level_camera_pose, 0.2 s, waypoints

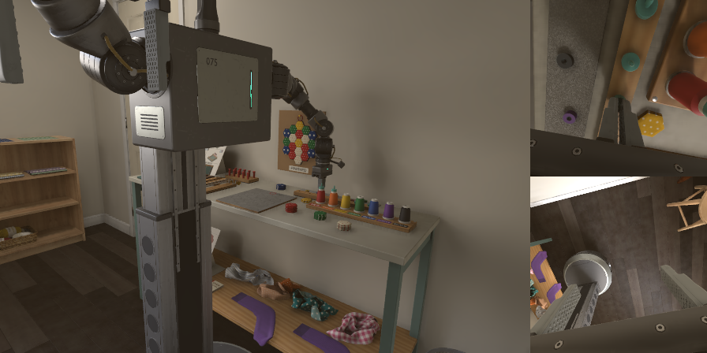R -147 -24 290, 0 100 0, -62 0 -79, 110. L 265 382 1419, 0 100 0, -62 0 -79, 4. Base. Camera 1226, 0 22 98, 100 -2 0
R463494322500600500438500421110 L566595605500600500438500421004 B500500500

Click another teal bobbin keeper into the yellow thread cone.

L569578600500600500438500421000
